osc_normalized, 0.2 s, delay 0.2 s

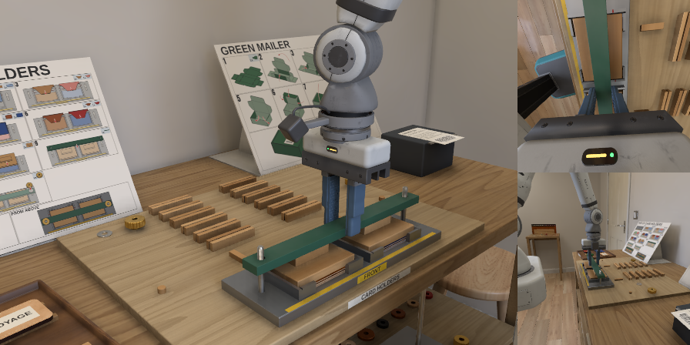R 412 73 895, 0 1 -100, 98 -20 0, 28. Base. Camera 101 644 1191, 59 -74 -33, -79 -62 -2

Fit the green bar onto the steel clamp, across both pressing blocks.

[0.000, 0.000, 0.000, 0.000, 0.000, 0.000, 0.17, 0.000, 0.000, 0.000]
